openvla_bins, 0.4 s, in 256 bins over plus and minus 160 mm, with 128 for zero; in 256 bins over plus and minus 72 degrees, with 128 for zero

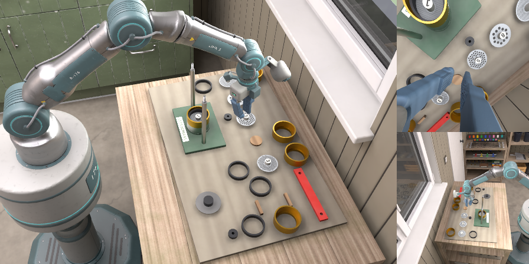R 163 -77 1434, 5 61 79, 75 -55 37, 20. Base. Camera 1182, 0 -64 -77

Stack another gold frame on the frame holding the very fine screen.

191 152 134 130 147 147 58 128 128 128
